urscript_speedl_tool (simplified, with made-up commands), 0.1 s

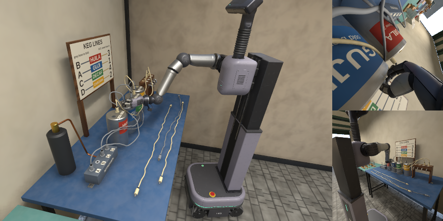R -228 500 993, -92 5 38, -38 -2 -92, 13, tips 13 27 104, 20 54 105, 5 51 105, -8 34 50. Base. Camera 726, 3 48 88, 100 -5 0

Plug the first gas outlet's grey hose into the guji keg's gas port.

speedl(in_tool([0.000, 0.000, 0.000, 0.00, 0.00, 0.00]), a=5)
rq_move(171)
set_thumb([0.000, 0.000, 0.000])
set_index([-0.004, 0.016, -0.004])
set_middle([0.000, 0.000, 0.000])
set_ring([0.000, 0.012, 0.010])
set_base([0.000, 0.000, 0.00])
